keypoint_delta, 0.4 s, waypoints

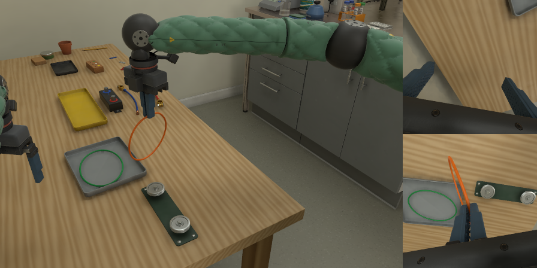R -139 426 791, 0 100 0, 79 0 -62, 4. L -426 483 603, 0 100 0, 99 0 -13, 110. Camera 651, 0 53 85, 100 0 0

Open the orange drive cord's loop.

R465507467506499498494499499 L500500500500501501500500500
